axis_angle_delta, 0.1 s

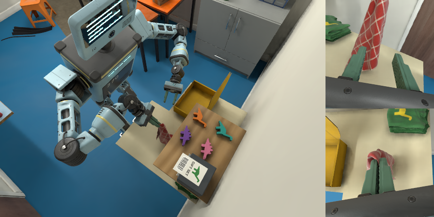R 477 -109 1053, 65 18 -74, 26 -97 -1, 2. L 416 80 958, 34 -93 -17, -94 -35 1, 45. Base. Camera 742 -372 1936, -30 35 -89, 80 60 -3

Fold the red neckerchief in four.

right position: 0.0 0.1 0.0; rotation: 0.59 0.11 -0.80 1.9; gripper: 0.0
left position: 0.0 -0.1 0.0; rotation: 0.00 0.00 1.00 0.5
base: 0.0 0.0 0.0
